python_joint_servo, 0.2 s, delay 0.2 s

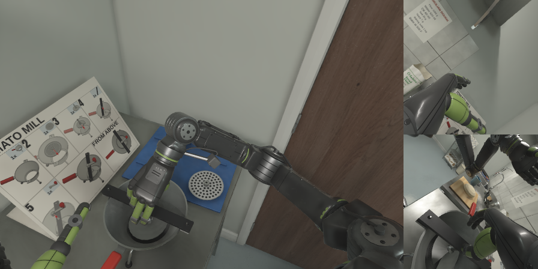R joints 66 33 -41 93 96 -87 -52, 495 -90 159, 20 17 -96, -19 97 13, 43, tips 15 18 124, 24 76 125, 6 76 125, -10 40 66, -21 39 60. L joints 58 30 -30 135 9 -78 132, 497 97 413, 64 -76 12, -75 -65 -10, 96, tips 15 12 123, 21 -106 124, 4 -106 125, -13 -107 122, -28 -104 102. Torso joints 429. Camera 239 135 727, 35 -64 -68, -84 -54 7
right.servo_j([1.152, 0.571, -0.712, 1.618, 1.684, -1.517, -0.916])
right.gripper.move(0.043)
right.move_thumb(0.015, 0.018, 0.124)
right.move_index(0.024, 0.076, 0.125)
right.move_middle(0.006, 0.076, 0.125)
right.move_ring(-0.010, 0.040, 0.066)
right.move_little(-0.021, 0.039, 0.060)
left.servo_j([1.012, 0.522, -0.522, 2.358, 0.160, -1.355, 2.295])
left.gripper.move(0.096)
left.move_thumb(0.015, 0.012, 0.123)
left.move_index(0.021, -0.106, 0.124)
left.move_middle(0.004, -0.106, 0.125)
left.move_ring(-0.013, -0.107, 0.122)
left.move_little(-0.028, -0.104, 0.102)
torso.move(0.429)

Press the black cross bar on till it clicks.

right.servo_j([1.077, 0.579, -0.687, 1.642, 1.714, -1.472, -0.935])
right.gripper.move(0.044)
right.move_ring(-0.010, 0.040, 0.065)
left.servo_j([1.011, 0.522, -0.522, 2.354, 0.160, -1.351, 2.295])
